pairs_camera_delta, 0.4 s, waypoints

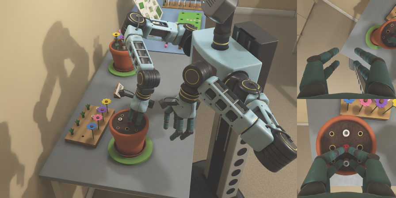R -60 83 1264, -27 72 64, 17 -62 76, 6, tips 18 -11 130, 19 10 129, -19 13 131, -19 -15 131. L 85 104 1000, -25 80 54, -34 -60 73, 35, tips 19 26 131, 19 -26 131, -19 -26 131, -19 26 131. Base. Camera 1038, 0 -78 -63

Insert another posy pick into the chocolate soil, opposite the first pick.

R: position x=+0 y=+1 z=+0 grip=+21 thumb thumb_x=+0 thumb_y=-10 thumb_z=+1 index index_x=+0 index_y=+10 index_z=+2 middle middle_x=+0 middle_y=+8 middle_z=+0 ring ring_x=+0 ring_y=-6 ring_z=+0 | L: rotation rx=+0.1 ry=+0.0 rz=+0.0 grip=+1 thumb thumb_x=+0 thumb_y=+0 thumb_z=+0 index index_x=+0 index_y=+0 index_z=+0 middle middle_x=+0 middle_y=+0 middle_z=+0 ring ring_x=+0 ring_y=+0 ring_z=+0 | base forward=+0 left=+0 turn_left=+0.0
